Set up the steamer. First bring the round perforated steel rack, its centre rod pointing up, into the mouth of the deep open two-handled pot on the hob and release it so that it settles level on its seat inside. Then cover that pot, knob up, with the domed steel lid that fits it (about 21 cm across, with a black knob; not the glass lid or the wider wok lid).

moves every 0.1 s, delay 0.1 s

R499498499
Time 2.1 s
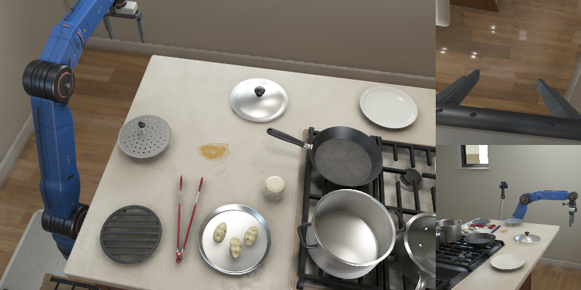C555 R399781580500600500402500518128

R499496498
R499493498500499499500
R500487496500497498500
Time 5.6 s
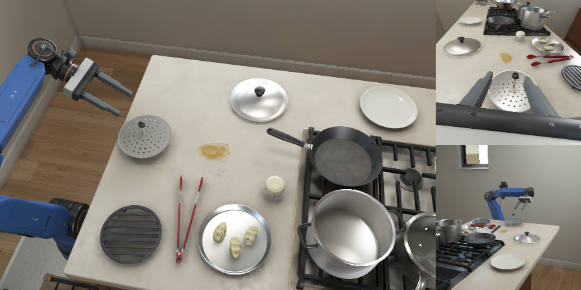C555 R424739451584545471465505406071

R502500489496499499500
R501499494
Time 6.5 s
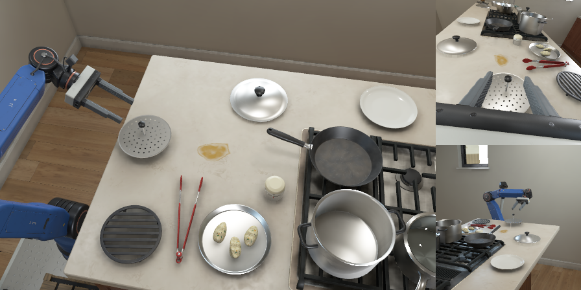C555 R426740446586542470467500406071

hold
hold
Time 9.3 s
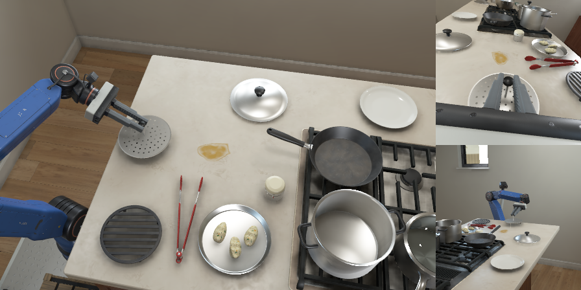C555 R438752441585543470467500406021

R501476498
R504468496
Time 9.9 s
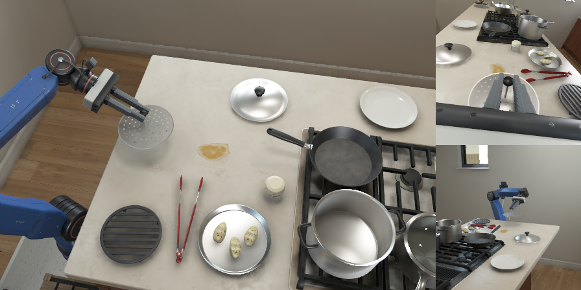C555 R443733438585543470467500406021

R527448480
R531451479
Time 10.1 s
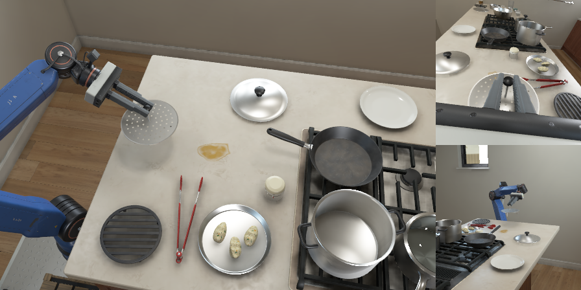C555 R449723434585543470467500406021

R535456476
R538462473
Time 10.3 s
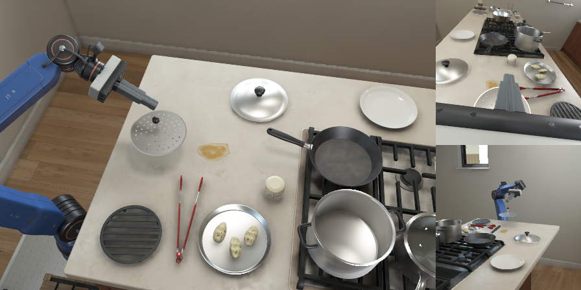C555 R455714430585543471467500405000

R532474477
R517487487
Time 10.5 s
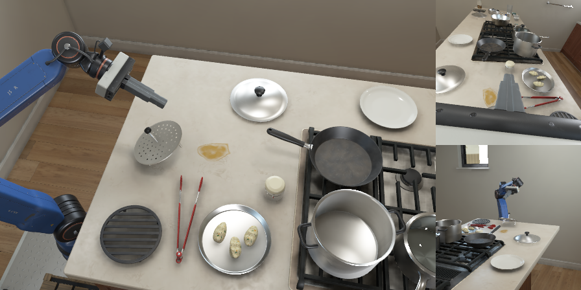C555 R463707425585543471467500406000

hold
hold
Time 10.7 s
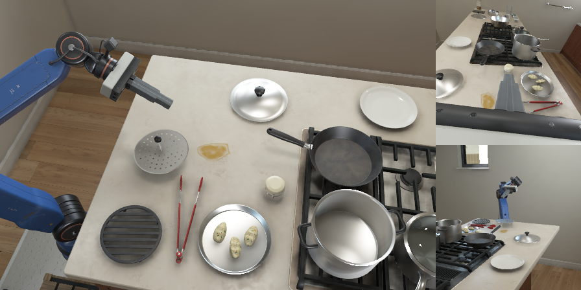C555 R466705423585543470467500405000

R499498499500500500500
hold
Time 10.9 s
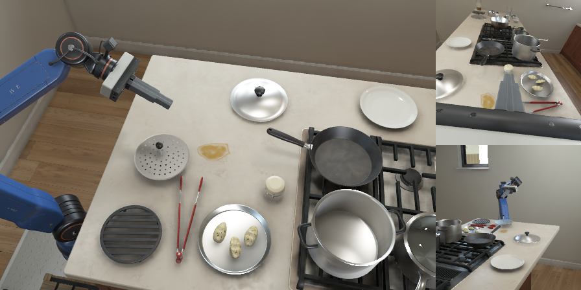C555 R466705423586542470467500406000

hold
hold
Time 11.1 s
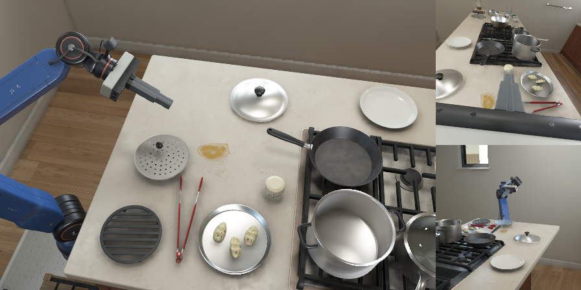C555 R466705423585543470467500405000

R497502499500500500540
R494506500500501500540
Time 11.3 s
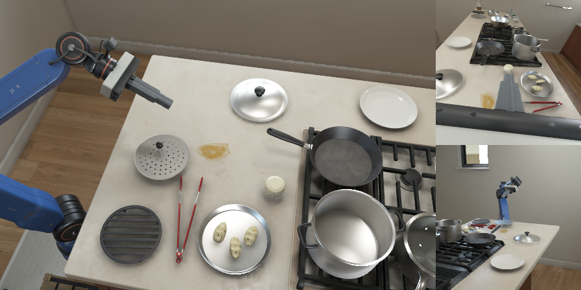C555 R466705423585543470467500405000

R489512501500502500540
R485519502500503500540
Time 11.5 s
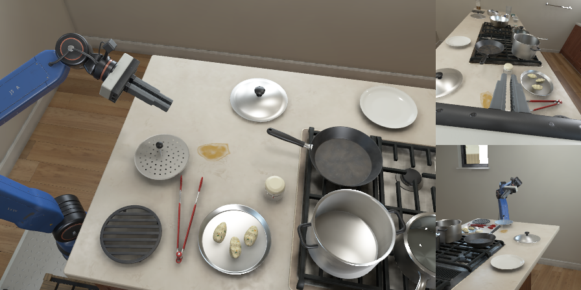C555 R465707423585543470467500406024

R479528502500504500531
R475535503500505500500
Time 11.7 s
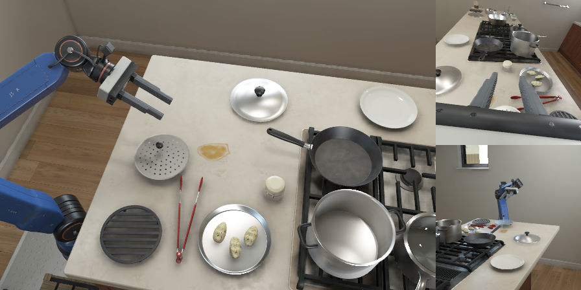C555 R462712424585542468464500407063

R472539503500506500500
R472540504500506500500
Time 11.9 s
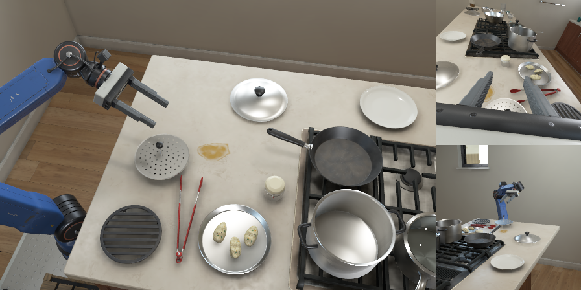C555 R456719425584542465461500408070

R473537503501506500500
R476533502501505501500
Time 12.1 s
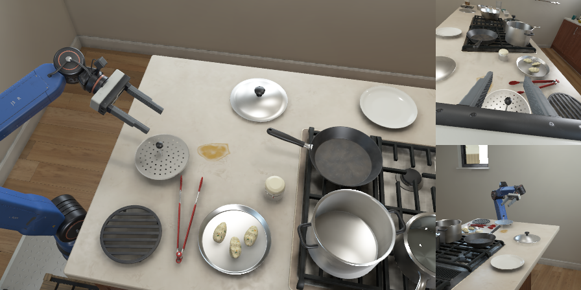C555 R451728425582541461457500410070

R481527502500504501500
R484520502500504501500
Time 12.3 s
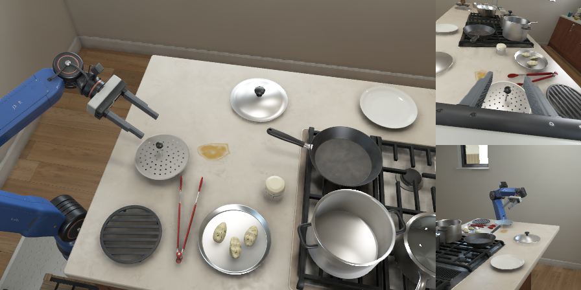C555 R446735426581542459454500411070

R489513501
R493508500
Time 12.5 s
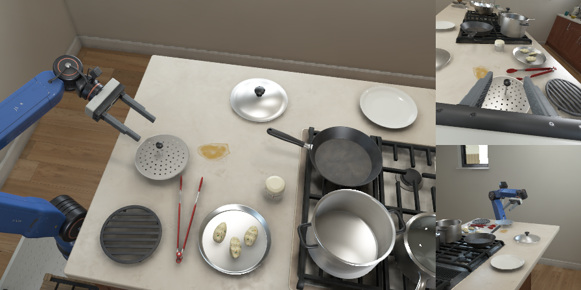C555 R443738427580541457452500412070

hold
R498500499
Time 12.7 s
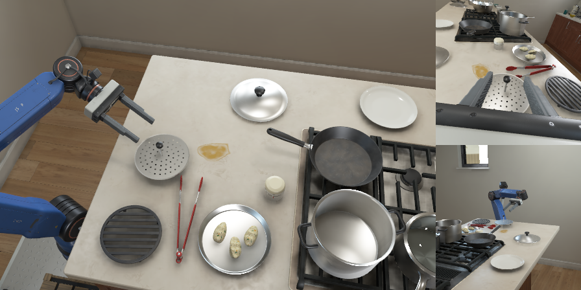C555 R442740427580542456452500412070

hold
hold
R502501498500501500486
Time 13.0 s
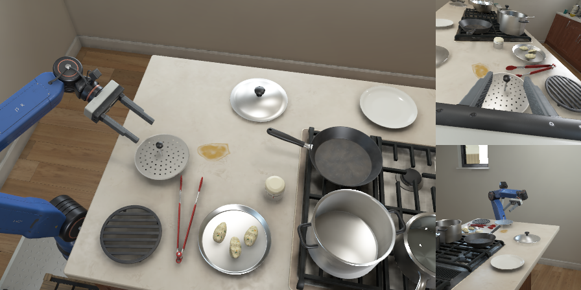C555 R442740427579542456452500412070

R505505496
R510511494
